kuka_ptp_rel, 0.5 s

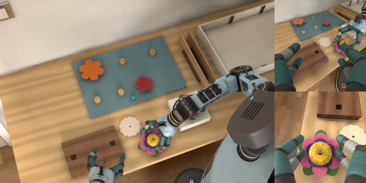R joints 26 39 -58 133 36 -67 103, 363 11 69, 31 56 -77, 87 -50 0, 65, tips 19 -41 131, 19 41 131, -19 41 131, -19 -41 131. L joints 8 99 -21 124 -29 35 -166, 429 202 210, 33 -80 -50, -92 -38 0, 81, tips 19 49 131, 19 -49 131, -19 -49 131, -19 49 131. Torso joints 680. Base. Camera 150 486 1476, 24 -39 -89, -82 -56 3

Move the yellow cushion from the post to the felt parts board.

R: PTP_REL {A1 -0.17, A2 0.14, A3 -0.03, A4 0.13, A5 -0.13, A6 0.09, A7 0.03}
R: GRIP(27.3)
R: SET_thumb({thumb_x 0.0, thumb_y 19.7, thumb_z -2.3})
R: SET_index({index_x 0.0, index_y -25.1, index_z -4.2})
R: SET_middle({middle_x 0.0, middle_y -25.3, middle_z -4.3})
R: SET_ring({ring_x 0.0, ring_y 26.0, ring_z -4.3})
L: GRIP(81.5)
